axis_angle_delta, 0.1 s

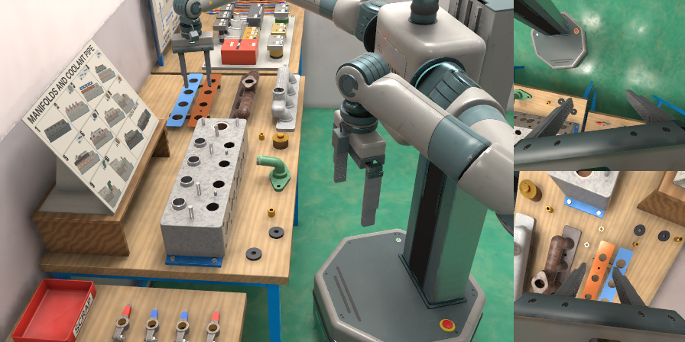R 593 -438 150, 0 1 -100, 99 -11 0, 64. L 353 400 290, 0 0 -100, -7 100 0, 128. Base. Camera 660 1167 970, -12 -79 -60, -98 18 -4

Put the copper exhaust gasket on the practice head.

right position: -1.6 -8.4 -1.1; rotation: -0.05 -0.03 -1.00 8.0
left position: 0.0 0.0 0.0
base: 0.0 0.0 0.0
